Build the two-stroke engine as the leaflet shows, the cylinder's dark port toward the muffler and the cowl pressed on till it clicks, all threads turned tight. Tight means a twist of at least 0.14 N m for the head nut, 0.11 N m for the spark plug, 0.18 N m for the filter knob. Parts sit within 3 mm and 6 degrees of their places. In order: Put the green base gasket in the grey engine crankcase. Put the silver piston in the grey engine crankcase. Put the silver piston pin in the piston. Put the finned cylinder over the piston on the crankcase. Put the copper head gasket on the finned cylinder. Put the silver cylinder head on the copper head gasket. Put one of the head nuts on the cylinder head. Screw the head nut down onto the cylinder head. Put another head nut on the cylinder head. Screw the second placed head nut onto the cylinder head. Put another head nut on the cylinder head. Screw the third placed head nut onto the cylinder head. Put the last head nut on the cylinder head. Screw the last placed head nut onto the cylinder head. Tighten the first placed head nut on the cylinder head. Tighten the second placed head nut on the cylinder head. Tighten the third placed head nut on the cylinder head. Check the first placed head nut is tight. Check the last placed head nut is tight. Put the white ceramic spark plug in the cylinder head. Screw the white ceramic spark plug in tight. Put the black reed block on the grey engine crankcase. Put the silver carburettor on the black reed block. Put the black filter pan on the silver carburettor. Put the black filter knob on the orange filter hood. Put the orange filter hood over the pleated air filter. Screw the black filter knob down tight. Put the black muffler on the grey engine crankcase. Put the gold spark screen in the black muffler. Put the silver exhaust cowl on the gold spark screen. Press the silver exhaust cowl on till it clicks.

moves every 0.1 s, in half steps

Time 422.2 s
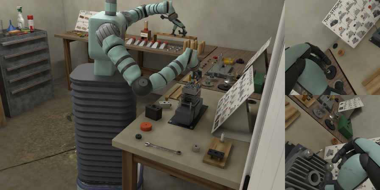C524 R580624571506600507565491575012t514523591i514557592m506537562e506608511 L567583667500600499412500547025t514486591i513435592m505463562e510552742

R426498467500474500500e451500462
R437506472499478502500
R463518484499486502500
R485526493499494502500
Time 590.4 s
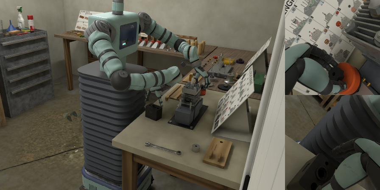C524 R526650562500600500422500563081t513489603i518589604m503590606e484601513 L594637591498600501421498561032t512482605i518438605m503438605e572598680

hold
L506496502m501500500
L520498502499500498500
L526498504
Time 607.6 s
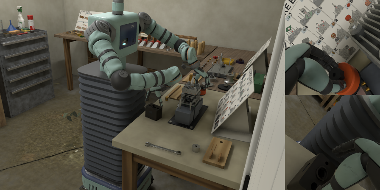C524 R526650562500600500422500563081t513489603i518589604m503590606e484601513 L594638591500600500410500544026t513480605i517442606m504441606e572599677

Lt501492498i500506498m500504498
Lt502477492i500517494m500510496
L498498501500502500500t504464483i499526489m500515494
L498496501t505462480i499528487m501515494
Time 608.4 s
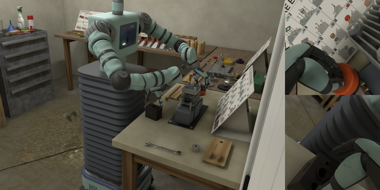C524 R526650562500600500422500563081t513489603i518589604m503590606e484601513 L594638591500600500410500545020t512477604i518446605m503442605e572599676

L499496504500498500500
hold
L499496504500500500500
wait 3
L499496504500500500500
hold
L499496504500498500500
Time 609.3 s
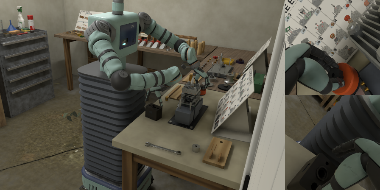C524 R526650562500600500422500563081t513489603i518589604m503590606e484601513 L594638591500600500410500545020t512476604i518446605m503442605e572599676

hold
L499496504500500500500
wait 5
L499496504500498500500
hold
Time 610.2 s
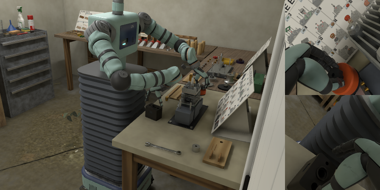C524 R526650562500600500422500563081t513489603i518589604m503590606e484601513 L594638591500600500410500544020t512476604i518446605m503442605e572599676

hold
L498496506501522498500
L498496506501544498500
L499496504500552500500
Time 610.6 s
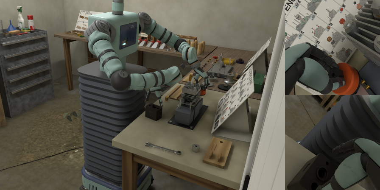C524 R526650562500600500422500563081t513489603i518589604m503590606e484601513 L594638591500600501418500558019t515476604i517445605m503443605e572597680

L499496504499552502500
L497496503500552500500
L497496503498552499500
L497496503498552499500
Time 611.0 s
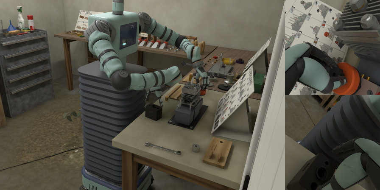C524 R526650562500600500422500563081t513489603i518589604m503590606e484601513 L594638591500600500447500585019t518476604i517445605m502445605e574593685

L498494501500548500500
L498494501500530500500t498466483i500525489m502513495
Lt496469486i500523491m502511496
Lt495468484i500523490
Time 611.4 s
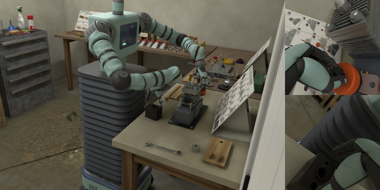C524 R526650562500600500422500563081t513489603i518589604m503590606e484601513 L594638591500600500468500595018t519476604i518445605m503445605e575591686

Lt496465481i498525488m501513494
L496496501500504500500t497463480i497526488m501514494
L496496501500522500500t497463480
L496496501500542500500
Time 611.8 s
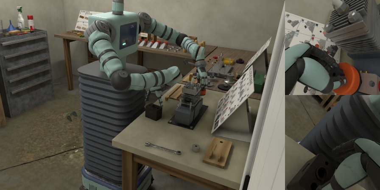C524 R526650562500600500422500563081t513489603i518589604m503590606e484601513 L594638591500600500475500597018t517476604i518446605m503444605e575591686

L498496501500550500500
L498496501500552500500
L496496501502552501500
L496496501500548500500
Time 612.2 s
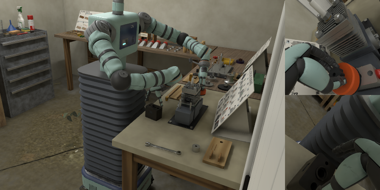C524 R526650562500600500422500563081t513489603i518589604m503590606e484601513 L594638592500600500513500599018t517476604i518446605m504444605e576589683

L498496501500530500500t497463480
hold
hold
L496496501500502500500t499472488i498520492m501511496
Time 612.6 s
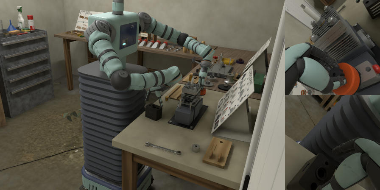C524 R526650562500600500422500563081t513489603i518589604m503590606e484601513 L594638592500600500526500597018t517476604i518446605m504444605e576589681

L498496501500504500500t498489497i499507498m500504499
Lt500501500i501500500m500499500
L498496501500500500500t500501500i502499500m500499500
L498496501500498500500t499501500i501499500m500498500
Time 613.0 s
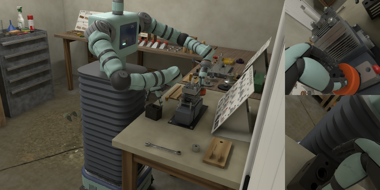C524 R526650562500600500422500563081t513489603i518589604m503590606e484601513 L594638592500600500526500596023t517479604i518444606m503443606e576589681

Lt499501500i501498500m500498500
Lt499505500i500495500m500494500
Lt497509500i500493500m500493500
L498498499t497506500m500495500
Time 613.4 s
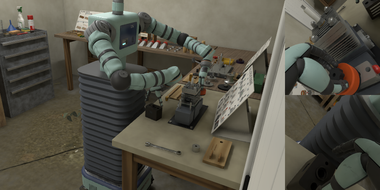C524 R526650562500600500422500563081t513489603i518589604m503590606e484601513 L594638592500600500526500597034t516484605i518438606m503437606e576589681

Lt497503500m500499500
R498500501 Lt498500500
R498516501
R498532501
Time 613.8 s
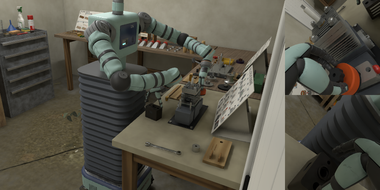C524 R526653562499600500422499563081t513489603i518589604m503590606e484602514 L594638592500600500526500597037t513485604i518436606m503437606e576589681

R498532501
R498524501
R498512501
R498502501
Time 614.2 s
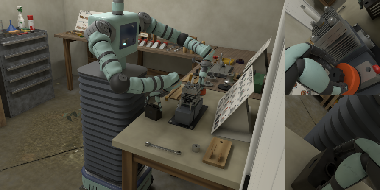C524 R525658562499600500422499563081t513489603i518589604m503590606e483606516 L594638592500600500526500597037t513485604i518436606m503437606e576589681

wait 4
R500498500
hold
hold
hold
Rt500505501i500495501m500495499
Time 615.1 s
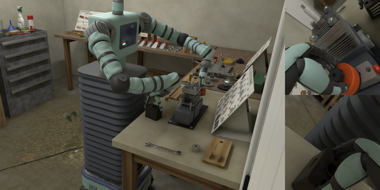C524 R526658562500600500422500563081t513489603i518589604m503590606e483606516 L594638592500600500526500597037t513485604i518436606m503437606e576589681

R498498501501498498500
Rt500507501i500495501m500495500
R500496500500500500500t500503500i500499500m500494500
Rt500501500m500494500
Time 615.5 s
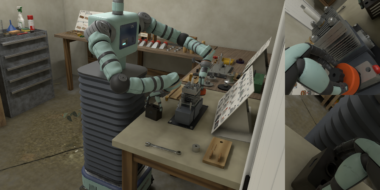C524 R526658562500600500422500563078t513494604i518585605m503584605e483606516 L594638592500600500526500597037t513485604i518436606m503437606e576589681

Rt500508501i500495501m500498500
Rt500521502i499487502m500495500
Rt500533501i499480502m500491501
R498498501500502500500t501535500i499478502m500489501
Rt501535498i500477501m500487500
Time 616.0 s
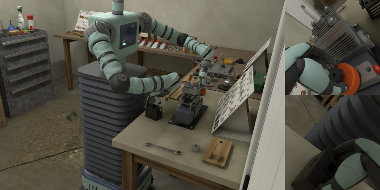C524 R526658562500600500423500563075t513496605i518583605m503584605e483606516 L594638592500600500526500597037t513485604i518436606m503437606e576589681

Rt501534498
hold
Ri499478501
hold
R500486500500504500500 L498478501t500499500i499501500m500501500
R502468499500512500500 L496444501t500490499i499507499m500504499
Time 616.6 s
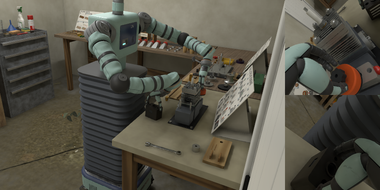C524 R526657562500600500424499565074t513496604i518583605m503583605e483606516 L594635592500600500526500597036t513485604i518437606m503437606e576588682

R509458499500522500500 L481426509t499498500i500503500m500503500
R513458498500532500500 L454428526500502500500t500492499i500506499m500504499
R514464496500536500500 L431452540t500501500i500499500m500501500
R514466496500536500500 L416486548502502501500i500499500
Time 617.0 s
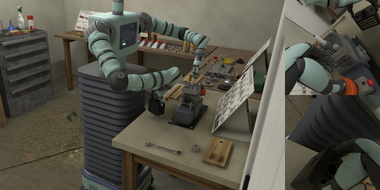C524 R529649561500600500442500582074t513496604i518583605m503583605e481602512 L583623598501600500527500596026t513479604i518441605m503441605e578581690

R516466496500536500500e488498490 L415522547m500499500
R516466495500538500500 L425552542499502502500
R516466495501538498500 L432570538499504502500
R518464495501536498500 L435574536
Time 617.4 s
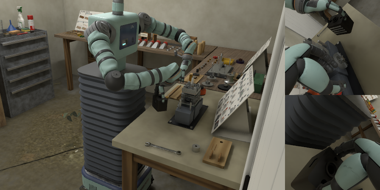C524 R533642560500600500468500595074t513496604i518583605m503583605e478601510 L567635607501600500529500596029t513481604i518440605m503440605e573586700

R516466496500536500500 L435574536
R516466496500536500500 L435574536502502501500
R516464496500536500500 L437572535
R516466496500536500500 L442566532500502500500
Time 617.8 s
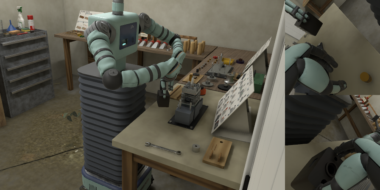C524 R538635559500600500496500600074t513496604i518583605m503583605e476598507 L553652615500600500530500596029t513481604i518440605m503440605e565596707

R516466495501536498500 L455556524
R516466495501536498500 L475546513
R516466496500536500500 L488530507
R516466496500538500500 L495512503
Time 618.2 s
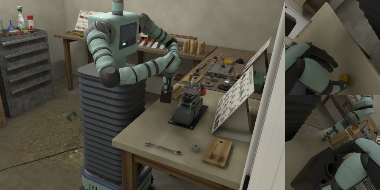C524 R542628558500600500524500597074t513496604i518583605m503583605e474595505 L548661617500600500530500595029t513481604i518440605m503440605e560602710

R514466496500536500500
R514466496500536500500
R516466496501536498500e497492497
R516464496501536498500
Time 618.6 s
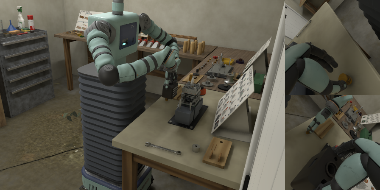C524 R546621557500600500550500586074t513496604i518583605m503583605e473592503 L548661617500600500530500595029t513481604i518440605m503440605e560602710

R516466496500538500500
R516466496500538500500
R516464496500536500500
R514466496500536500500
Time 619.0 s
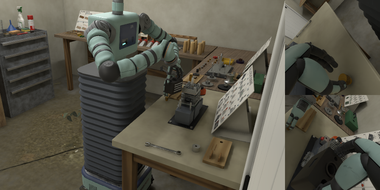C524 R550615556499600500573500568074t513496604i518583605m503583605e474588501 L548661617500600500530500595029t513481604i518440605m503440605e560602710

R516466496501536498500
R516468496501536498500
R516472496500536500500
R516478496500536500500
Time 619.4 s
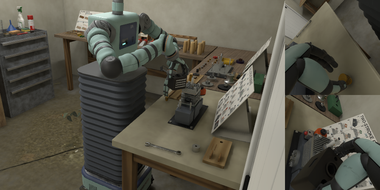C524 R554609554500600500589500545074t513496604i518583605m503583605e476583500 L548661617500600500530500595029t513481604i518440605m503440605e560602710

R516484496500536500500e516494503
R516488496500538500500
R516490496498538499500
R514492496499536498500
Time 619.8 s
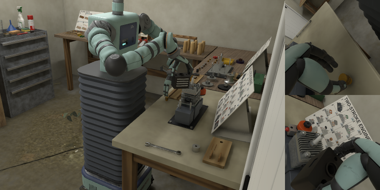C524 R558608553500600500598500518074t513496604i518583605m503583605e480581501 L548661617500600500530500595029t513481604i518440605m503440605e560602710

R513494498501536498500
R513496498500536500500
R516496496500536500500
R516498496500536500500
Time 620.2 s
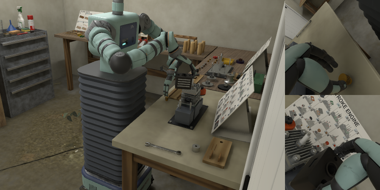C524 R562608552500600501599500489074t513496604i518583605m503583605e485579503 L548661617500600500530500595029t513481604i518440605m503440605e560602710

R516498496498538499500
R514500496498538499500
R513502498500536500500
R511506497500534500500
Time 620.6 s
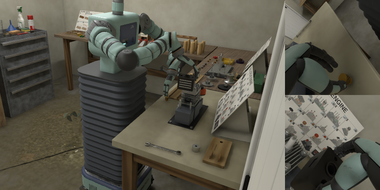C524 R565609551500600500592501462074t513496604i518583605m503583605e491576506 L548661617500600500530500595029t513481604i518440605m503440605e560602710

R509526499500526500500e516520515
R504556499e502544515
R502568501e493548510
R498556499e489538507
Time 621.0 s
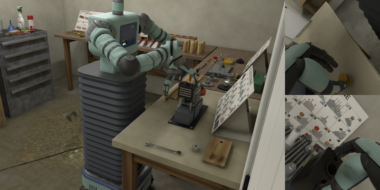C524 R567622551499600500589501454074t513496604i518583605m503583605e493583509 L548661617500600500530500595029t513481604i518440605m503440605e560602710

R496534499e493524504
Re498508501
hold
R498496501
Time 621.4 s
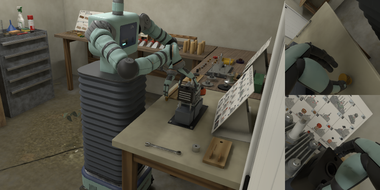C524 R567625551500600500589501454074t513496604i518583605m503583605e492586510 L548661617500600500530500595029t513481604i518440605m503440605e560602710

R498496501
R498496501498500499500
R498494499496500499500
R498496499496500501500
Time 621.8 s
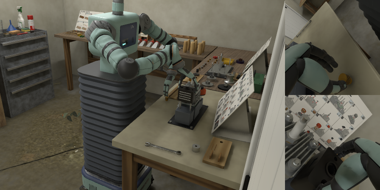C524 R567625551500600498589500454074t513496604i518583605m503583605e492586510 L548661617500600500530500595029t513481604i518440605m503440605e560602710

R498504501
R498508501
R498510501
R496508501
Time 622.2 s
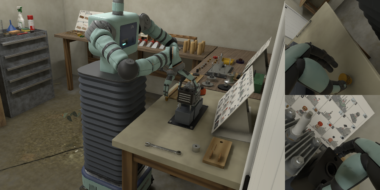C524 R567628551499600498589500454074t513496604i518583605m503583605e492588510 L548661617500600500530500595029t513481604i518440605m503440605e560602710

hold
R498496499
hold
hold
R498516499
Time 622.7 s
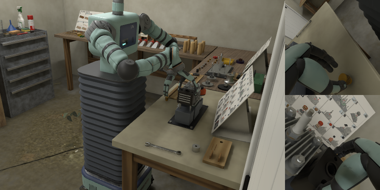C524 R567628551499600498589500454074t513496604i518583605m503583605e492588510 L548661617500600500530500595029t513481604i518440605m503440605e560602710

R498536499
R498536501
R498528501501500498500
R498522499
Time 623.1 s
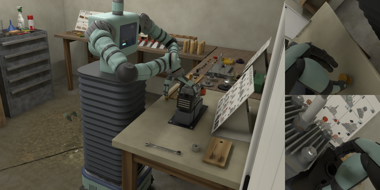C524 R567636551499600498589500454074t513496604i518583605m503583605e490593512 L548661617500600500530500595029t513481604i518440605m503440605e560602710

R498514499
R498504499
R498500499
hold
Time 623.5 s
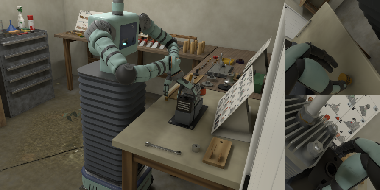C524 R567639551500600498589499454074t513496604i518583605m503583605e490594512 L548661617500600500530500595029t513481604i518440605m503440605e560602710

hold
R498498499500498500500t500526500i500484501m501491500
Rt500509501i500495501m500497500
Rt500499500i500501500m500501500
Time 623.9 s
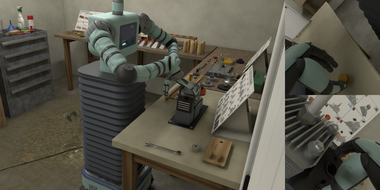C524 R567639551500600498589499455076t513496604i518584605m503584605e490594512 L548661617500600500530500595029t513481604i518440605m503440605e560602710

Rt500499500i500501500m500501500
R498496499t499498500i500501500m500502500
Rt499499500i500502500m500502500
Rt500496499i500504499m500505500
Rt500496499
